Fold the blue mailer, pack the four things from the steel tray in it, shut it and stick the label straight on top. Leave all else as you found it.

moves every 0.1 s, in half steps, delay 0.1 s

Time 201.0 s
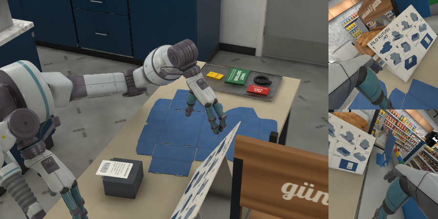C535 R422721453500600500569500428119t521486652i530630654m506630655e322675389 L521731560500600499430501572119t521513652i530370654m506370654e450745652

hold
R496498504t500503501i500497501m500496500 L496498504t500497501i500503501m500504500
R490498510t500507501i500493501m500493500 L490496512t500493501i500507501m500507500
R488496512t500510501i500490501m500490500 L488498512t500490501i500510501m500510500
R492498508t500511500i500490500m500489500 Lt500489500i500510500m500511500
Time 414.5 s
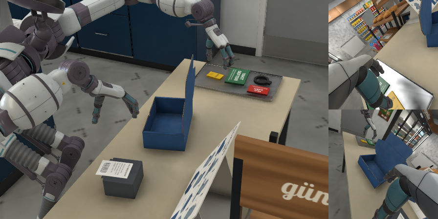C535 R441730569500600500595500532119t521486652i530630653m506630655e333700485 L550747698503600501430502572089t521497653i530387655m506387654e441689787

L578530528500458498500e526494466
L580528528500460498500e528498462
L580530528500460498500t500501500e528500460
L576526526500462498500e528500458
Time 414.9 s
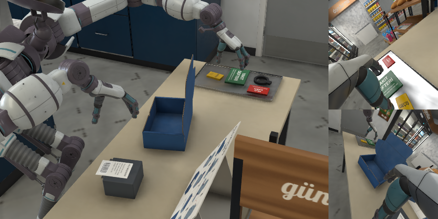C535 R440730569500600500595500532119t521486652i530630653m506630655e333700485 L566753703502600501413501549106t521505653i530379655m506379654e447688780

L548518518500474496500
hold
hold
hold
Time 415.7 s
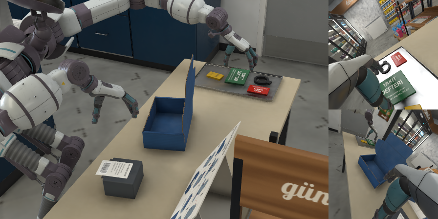C535 R440730569500600500595500532119t521486652i530630653m506630655e333700485 L575759706504600501407503536106t521505653i530379655m506379654e451689774

L508552502e508518492
L502536500e504512496
L498530500e504514498
L498522500e504508498
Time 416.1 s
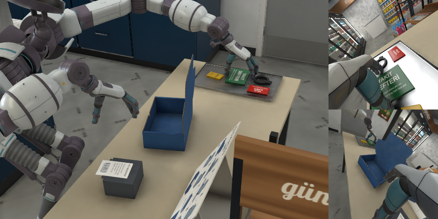C535 R440730569500600500595500532119t521486652i530630653m506630655e333700485 L577769706503600501407503536107t521506653i530379655m506379654e453694772

Le500506502
Lt502500500
Lt503499500m500500501
hold
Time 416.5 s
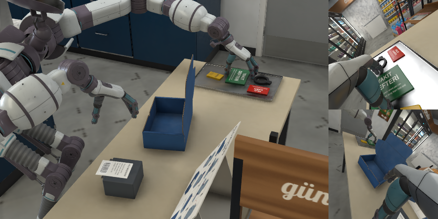C535 R440730569500600500595500532119t521486652i530630653m506630655e333700485 L577769706503600502407502536106t520506653i530379655m506379654e454694771

L500518502t502496500i500503500m500505501
L500514502t502493500i500507500m500508500
L500512502500498500500t502489501i500510500m500512500
Lt502486501i500510500m500513500
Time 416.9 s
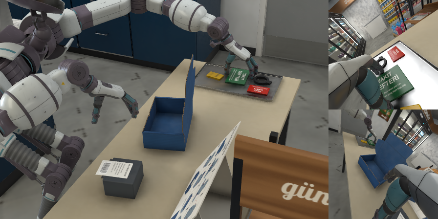C535 R440730569500600500595500532119t521486652i530630653m506630655e333700485 L577769706503600502407503536101t520505652i530384655m506382654e454694771

Lt501494501i500501500m500500501
Lt501491501i500502500m500499500
Lt501489501i500503500m500500501
Lm500502500
Lt501489501i500504500m500503500
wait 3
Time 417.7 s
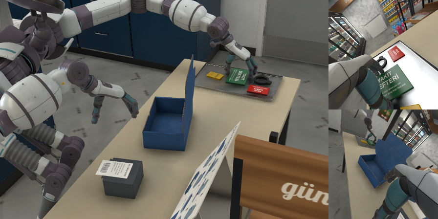C535 R440730569500600500595500532119t521486652i530630653m506630655e333700485 L576769706503600502406502535092t520500653i530389654m506388654e454694771

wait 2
L502490502
L500462500
L494426496500502498500
L478406490500506498500i500505501m500504500
L450414478500514498500e476462530
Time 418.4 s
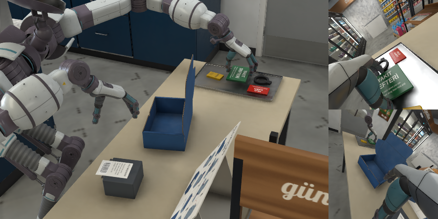C535 R441730569500600500595500532119t521486652i530630653m506630655e333700485 L576762706503600502407502536091t521499653i530388654m506387654e453691772

L426438468500520500500e466464538
L410458461502524500500
L402470457502526502500
L402466455500526502500
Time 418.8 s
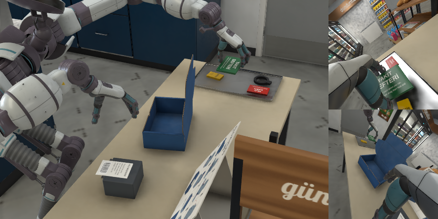C535 R440731569500600500595500532119t521486652i530630653m506630655e333700485 L563749700505600502412503547091t521499653i530388655m506387654e446685780

L400468455500526502500e468484534
L400470455500526502500
L402472453500528502500
L404480453500532502500
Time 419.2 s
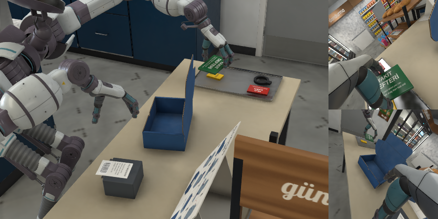C535 R441730569500600500595500532119t521486652i530630653m506630655e333699485 L543742691506600502421503562091t521499653i530388655m506387654e439682788

L408486449500538500500e484500516
L414492450502540500500e490500510
L420496450502540500500e498502502
L424498450500540500500e500502500
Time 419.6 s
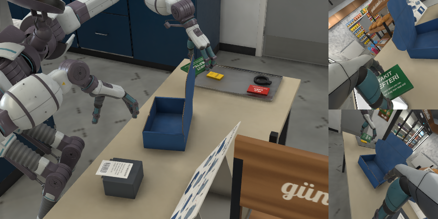C535 R441730569500600500595500532119t521486652i530630653m506630655e333700485 L525739682508600502439503579091t521499653i530388655m506387654e435682792

L426502450500540500500e502506500
L428500450500540500500
L430500444500538500500
L434504430502538500500
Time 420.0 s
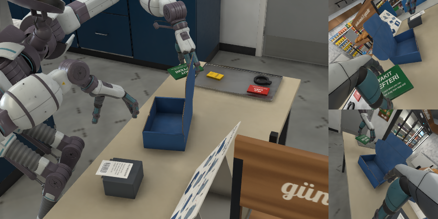C535 R441730569500600500595500532119t521486652i530630653m506630655e333699485 L510738672511599501463503593091t521499653i530388655m506387654e435683792

L445504412502536500500t499491501e542494452
L461504398500528502500e554490434
L477504390500522502500e558490426
L485504388498518502500e560492416
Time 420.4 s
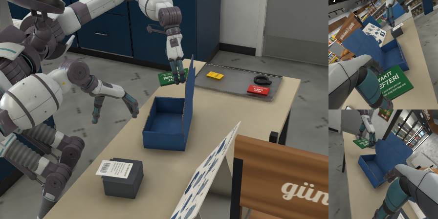C535 R441730569500600500595500532119t521486652i530630653m506630655e333700485 L498739656511599500486502599091t520499653i530388655m506387654e443683784

L487506390498518500500e556494416
L487504390498518500500e553500412
L487504390500518500500e549498410
L487506388500516500500e547502404
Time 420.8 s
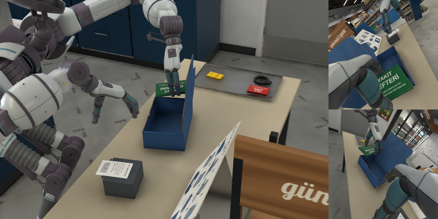C535 R441730569500600500595500532119t521486652i530630653m506630655e333699485 L495740633510599498499502600091t520499653i530388655m506387654e454681766

L489504388498516500500e541504406
L487504390498516500500e539508402
L487504398498516498500e533508408
L492500432498510498500e520504438
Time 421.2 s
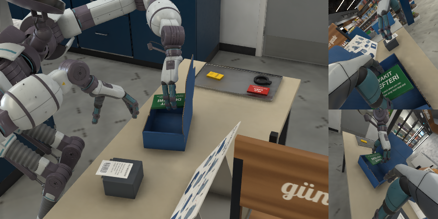C535 R441730569500600500595501532119t521486652i530630653m506630655e333700485 L493741610509600497510502599091t520499653i530388655m506387654e463682746

hold
hold
hold
hold
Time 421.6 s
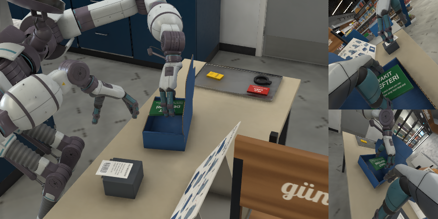C535 R441730569500600500595500532119t521486652i530630653m506630655e333700485 L492741601510599496515502599091t520499653i530388655m506387654e466682738

hold
hold
L500502500
hold
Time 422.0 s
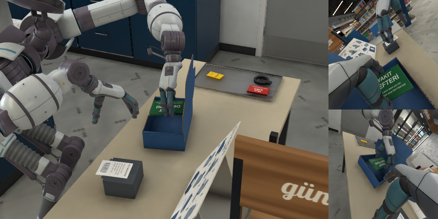C535 R441730569500600500595500532119t521486652i530630653m506630655e333700485 L492741602510599496515503599091t520499653i530388655m506387654e466683739

L500500500
hold
hold
L506534496
L510568494500498500500e508530490
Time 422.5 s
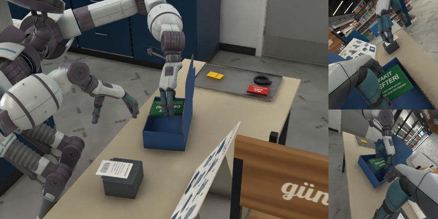C535 R441730569500600500595500532119t521486652i530630653m506630655e333700485 L492742602510599496515503599091t520499653i530388655m506387654e466683739

L508594496e508536492
L504588498500498500500
L500584500
L498570500
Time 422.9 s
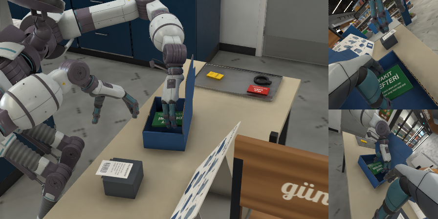C535 R441730569500600500595500532119t521486652i530630653m506630655e333699485 L494757601510599496514503599091t520499653i530388655m506387654e467690737

L498552502e504524496
L500536502e502512498
L500516500
hold
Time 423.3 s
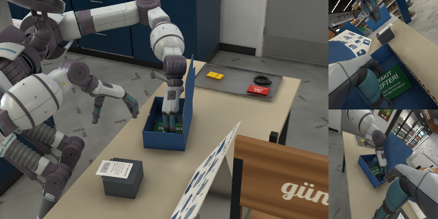C535 R441730569500600500595500532119t521486652i530630653m506630655e333700485 L493769601510599496513503599091t520499653i530388655m506388654e468695736

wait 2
L500508500t501493500i500504500m500503500
Lt500498500i500501500m500501500
Lt500501500i500499500m500499500
hold
Lt500501500i500499500m500499500
Lt500501500i500498500m500499500
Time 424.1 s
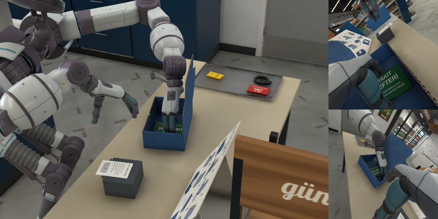C535 R440730569500600500595500532119t521486652i530630653m506630655e333700485 L493769601510599496513502599093t520500653i530387655m506387654e468695736

Lt500504500i500496500m500497500
Lt500506500i500494500m500496500
Lt500507500i500495500
Lt501505500i500496500m500498500
hold
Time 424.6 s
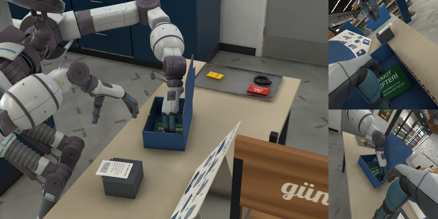C535 R440730569500600500595500532119t521486652i530630653m506630655e333700485 L493769601510599496513503599103t519506653i530381655m506383654e468695736

Li500501500
Lt502498500i500501500m500498500
Lt502496501i500502500m500499500
Lt502491502i500504501m500501500
Lt502488502i500507501m500503500
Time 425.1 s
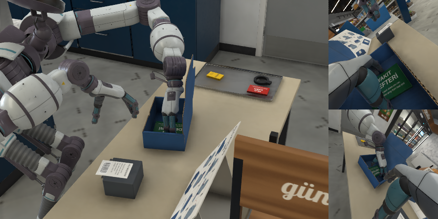C535 R440730569500600500595500532119t521486652i530630653m506630655e333700485 L493769601510599496513502599105t519506653i530380655m506381655e468695736

L496482502t502490502i500505501
L490442502t502496501i500501500m500499500e494472512
L486402504498502500500t501506499i500494499m500495500e490450516
L484386506t500509498i500493499e488444516
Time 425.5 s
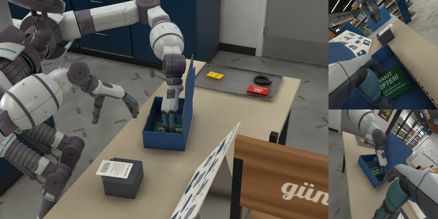C535 R441730569500600500595500532119t521486652i530630653m506630655e333700485 L493765601510599496513502599093t521497655i530385656m506383655e468693737

L488394522500500500500m500496500e486450524
L494410546502494500500e478454546
L502438576502490502500e472470568
L511462596500486502500e464478586
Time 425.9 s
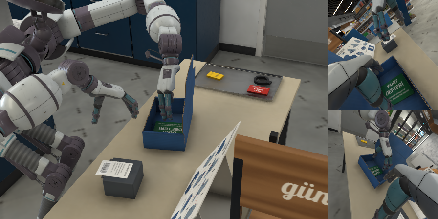C535 R440730569500600500595500532119t521486652i530630653m506630655e333700485 L490744606511599496513502599107t521506653i530378655m506378655e464683743

L515488608500484502500e461496596
L517498610500484502500e457502596
L519500610500484500500e453504594
L519502610502484500500e451506590
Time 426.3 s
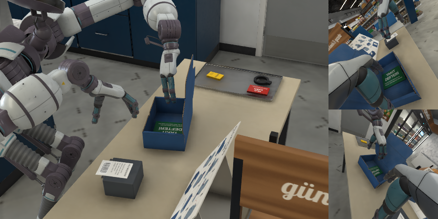C535 R441730570500600500595500532119t521486652i530630653m506630655e333700485 L493739626510599497502503600108t521506653i530378655m506378655e457680762

L519498610502484500500e448506584
L517500610502482502500e446510580
L525502608500480502500e446514574
L539500604500478502500e448510566
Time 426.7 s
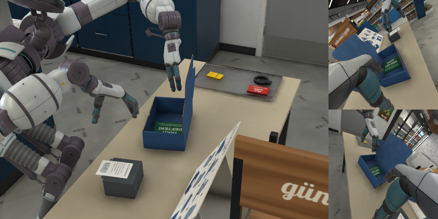C535 R440730569500600500595500532119t521486652i530630653m506630655e333700485 L496739649511599498491503600108t521506653i530378655m506378655e446682779

L557498592500472502500e460502546
L574500576502466502500
L586502560502462502500
L596500547500462502500
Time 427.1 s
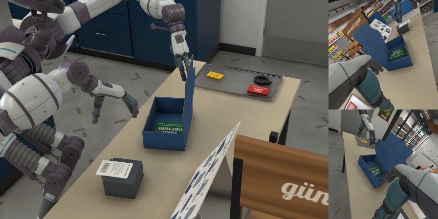C535 R440730570500600500595500532119t521486652i530630653m506630655e333700485 L507739668510600499472503596108t521506653i530378655m506378655e438684790

L598500541500460502500e510488486
L598500541500460502500e514488482
L600502537500460500500e518486476
L604508531498462500500e524492470
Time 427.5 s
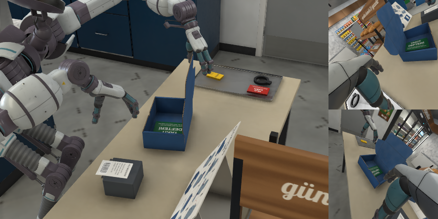C535 R441730569500600500595500532119t521486652i530630653m506630655e333699485 L526739677507600501447502585108t521506653i530378655m506378655e439682788

L608512519500464500500e536492454
L610518503500468500500e546500442
L610524487500472498500e552506432
L608528479500476498500e554508424
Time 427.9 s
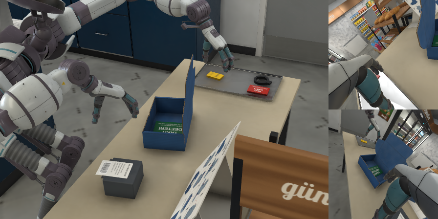C535 R440730570500600500595500532119t521486652i530630653m506630655e333700485 L547741682504600502427502569108t521506653i530378655m506378655e446682780

L606534475500478498500e556512416
L608534473500478498500e553514410
L608534471500478498500e551518402
L606534471500478496500e551522396
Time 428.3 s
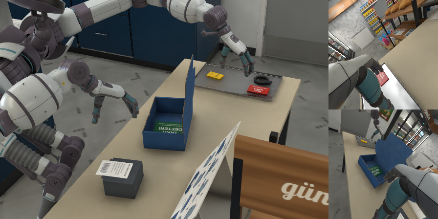C535 R441730569500600500595500532119t521486652i530630653m506630655e333700485 L569747678503600501417502556108t521506653i530378655m506378655e457684763

L606532471500478496500
L606534471500478496500
L584526476500482498500
L546514484
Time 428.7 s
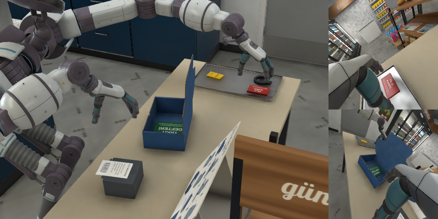C535 R440730569500600500595500532119t521486652i530630653m506630655e333699485 L590754673502600501410502543108t521506653i530378655m506378655e467691741

hold
hold
hold
L502534494
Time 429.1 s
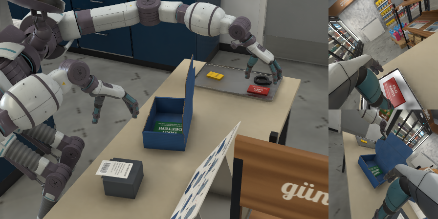C535 R440730569500600500595500532119t521486652i530630653m506630655e333699485 L596755672503600501408502539108t521506653i530378655m506378655e469694733

L504564490e502524492
L502572492
L502548496500500498500
L500534500
